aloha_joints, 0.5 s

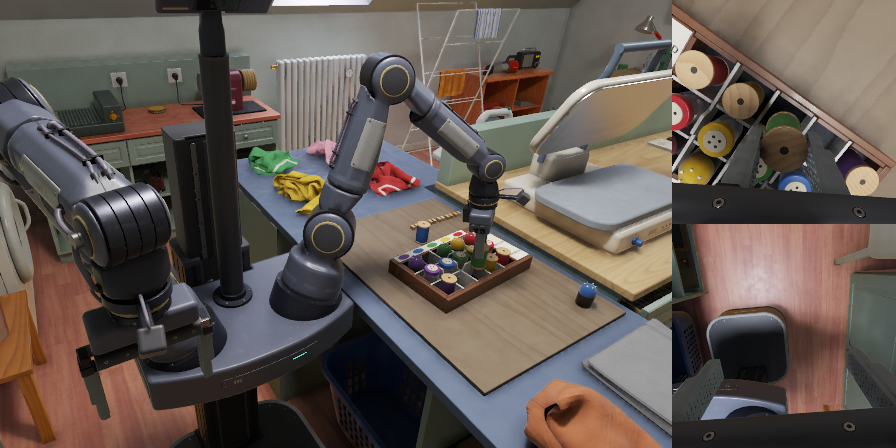R joints 6 1 17 97 -20 86 13, 370 -247 1136, 0 0 -100, 0 -100 0, 110. L joints 50 1 -19 108 -3 46 -35, 192 564 973, 11 8 -99, 56 -83 -1, 37. Torso joints 514. Base. Camera 813 -304 1598, -71 49 -50, 55 84 4
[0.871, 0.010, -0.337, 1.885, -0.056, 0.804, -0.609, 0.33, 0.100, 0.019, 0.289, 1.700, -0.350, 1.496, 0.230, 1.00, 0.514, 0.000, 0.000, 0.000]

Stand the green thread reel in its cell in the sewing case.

[0.899, 0.116, -0.353, 1.935, 0.018, 0.653, -0.683, 0.28, 0.100, 0.019, 0.289, 1.700, -0.350, 1.496, 0.230, 1.00, 0.514, 0.000, 0.000, 0.000]
